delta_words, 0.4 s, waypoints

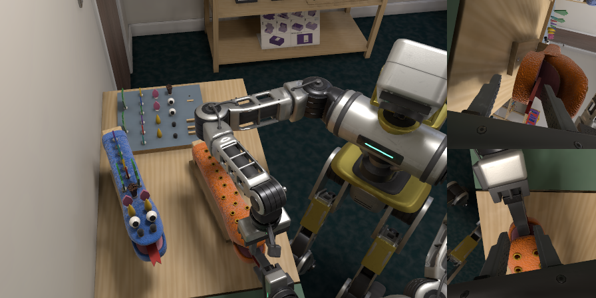R 97 950 506, 0 100 0, -92 0 -39, 34. L 95 1040 510, -37 30 88, -11 -95 28, 56. Base. Camera 1107, 0 76 65, 100 -1 0

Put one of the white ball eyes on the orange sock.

R left 33 up 41 away 69 cw 1 L right 16 up 13 near 35 B500500500
